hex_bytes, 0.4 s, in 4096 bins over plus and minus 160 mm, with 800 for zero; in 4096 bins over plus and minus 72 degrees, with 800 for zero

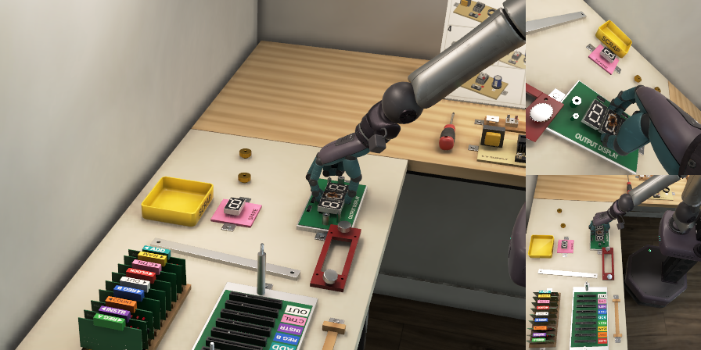R 155 867 1465, 1 100 0, -96 1 27, 38, tips 15 20 124, 24 73 125, 6 73 125, -10 40 61, -21 39 55. Base. Camera 898, 1 49 87, 100 -2 0

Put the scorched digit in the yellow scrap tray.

80682A6BA8007FF807C2F8008008008008008008008008008028057CF80780C7E5800800800
